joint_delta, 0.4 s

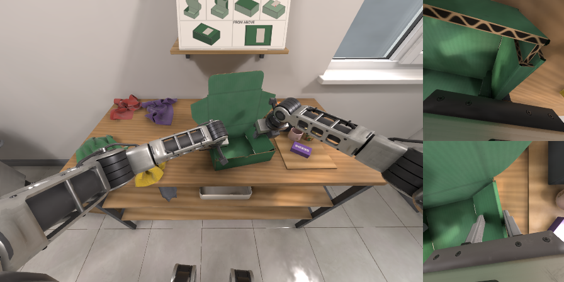R joints 62 33 -73 76 56 -63 -153, 596 -178 72, 40 11 -91, 28 -96 1, 41. L joints 52 9 -72 73 25 -81 77, 544 40 28, 45 13 -89, -28 96 0, 9. Torso joints 436. Base. Head 4 47. Camera 118 5 529, 68 5 -73, 7 -100 0

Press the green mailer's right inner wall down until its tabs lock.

R493493500470510521472484 L496497495492496508501498 B500500500 E500499
